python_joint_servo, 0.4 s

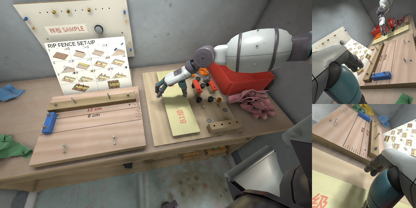R joints 102 80 -110 118 100 -36 -36, 525 -327 98, 1 1 -100, 48 88 2, 119, tips 22 -13 152, 30 129 154, 6 129 154. L joints 84 77 -74 78 144 -74 -87, 636 511 241, 9 -34 -94, -22 91 -35, 119, tips 21 14 152, 30 -130 154, 6 -130 154. Torso joints 529. Base. Head -27 54. Camera 142 -34 656, 53 -27 -81, -46 -89 0
right.servo_j([1.772, 1.401, -1.920, 2.055, 1.753, -0.621, -0.635])
right.gripper.move(0.119)
right.move_thumb(0.022, -0.013, 0.152)
right.move_index(0.030, 0.129, 0.154)
right.move_middle(0.006, 0.129, 0.154)
left.servo_j([1.465, 1.338, -1.295, 1.367, 2.511, -1.294, -1.523])
left.gripper.move(0.119)
left.move_thumb(0.021, 0.014, 0.152)
left.move_index(0.030, -0.130, 0.154)
left.move_middle(0.006, -0.130, 0.154)
torso.move(0.529)
base.move(0.000, 0.000, 0.000)
head.move(-0.478, 0.937)

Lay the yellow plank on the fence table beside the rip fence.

right.servo_j([1.725, 1.374, -1.873, 1.904, 2.003, -0.726, -1.009])
right.move_thumb(0.022, -0.022, 0.147)
right.move_index(0.030, 0.138, 0.148)
right.move_middle(0.006, 0.138, 0.150)
head.move(-0.477, 0.937)
